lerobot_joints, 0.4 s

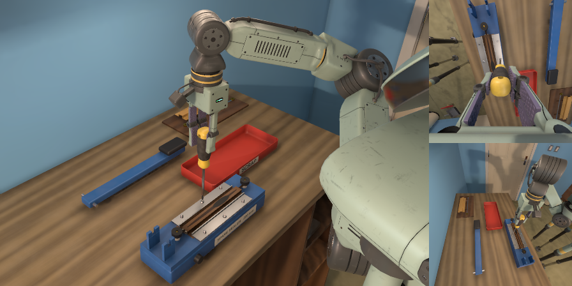R joints 46 121 -61 106 129 -104 156, 580 130 247, 0 0 -100, 99 13 0, 31. Torso joints 604. Base. Camera -90 548 793, 68 -45 -57, -53 -85 4
{"j1.pos": 45.6, "j2.pos": 121.1, "j3.pos": -61.5, "j4.pos": 106.4, "j5.pos": 128.9, "j6.pos": -104.2, "j7.pos": 156.4, "grip.pos": 26, "t1.pos": 604.0, "forward.pos": 0.0, "left.pos": 0.0, "turn_left.pos": 0.0}

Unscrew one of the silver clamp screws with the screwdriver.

{"j1.pos": 46.2, "j2.pos": 122.1, "j3.pos": -62.3, "j4.pos": 106.5, "j5.pos": 129.5, "j6.pos": -103.0, "j7.pos": 161.0, "grip.pos": 18, "t1.pos": 604.0, "forward.pos": -0.1, "left.pos": -0.2, "turn_left.pos": 0.0}
